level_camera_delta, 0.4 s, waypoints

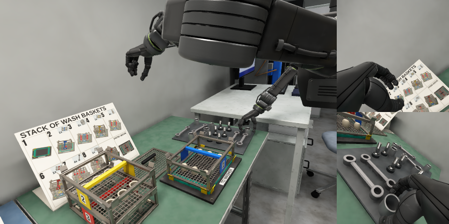R 413 467 992, -6 98 -20, -96 0 28, 46, tips 13 10 104, 20 69 105, 5 68 105, -8 34 56, -18 33 51. L -106 73 637, -30 93 22, 74 37 -55, 26, tips 13 -20 104, 20 -58 105, 6 -59 105, -9 -34 56, -18 -33 50. Base. Camera 502, -2 31 95, 100 8 0

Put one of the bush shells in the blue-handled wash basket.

R500500500500500500487t500508500i500492500m500493500r500501500l500500500 L500500500t500500500i500500500m499500500r500500500l500500500 B500500500
